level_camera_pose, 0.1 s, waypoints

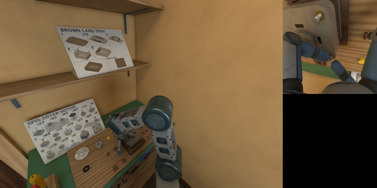R -126 629 488, 6 91 40, -99 0 17, 12, tips 0 -15 127, 124 0 138, 0 16 128, -124 0 138. Base. Camera 729, 0 50 87, 100 0 0
R468657372506591540401500517012t500500500i500500500m500500500r500500500 B500500500

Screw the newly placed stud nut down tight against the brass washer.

R469657372507591540401500517012t500501500m500499500r501500500 B501500500
